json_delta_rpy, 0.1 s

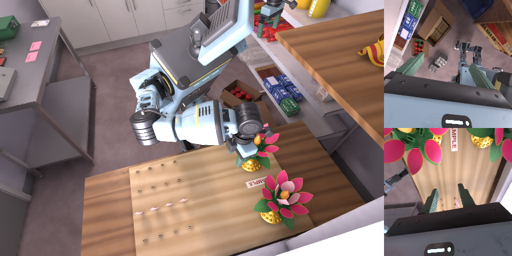R 544 -214 229, -2 -9 -100, 95 -32 1, 48. L 213 362 341, 0 0 -100, 0 -100 0, 110. Base. Camera 737 -523 890, -49 34 -81, 65 76 -7

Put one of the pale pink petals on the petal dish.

{"right": {"position": {"x": -5.1, "y": -26.2, "z": -6.6}, "rotation": {"roll": -0.4, "pitch": 0.6, "yaw": -10.7}}}
